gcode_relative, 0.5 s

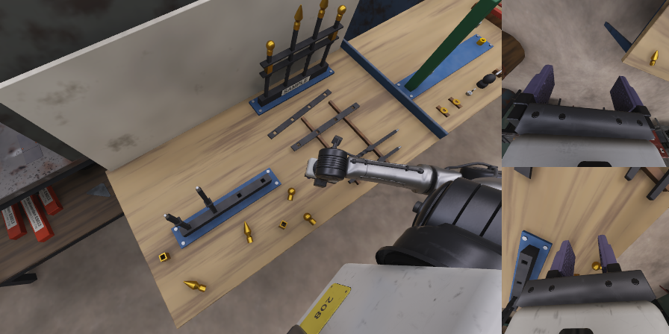R 228 -382 116, 8 -19 -98, -87 -49 2, 40. L 304 461 273, 0 0 -100, 0 -100 0, 94. Base. Head -45 69. Camera 200 -40 851, 26 -26 -93, -71 -71 0

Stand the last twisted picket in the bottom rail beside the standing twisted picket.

T1 G91 G1 X-33.8 Y-113.7 Z-6.4 A12.3 B5.7 C-13.5 S40.4
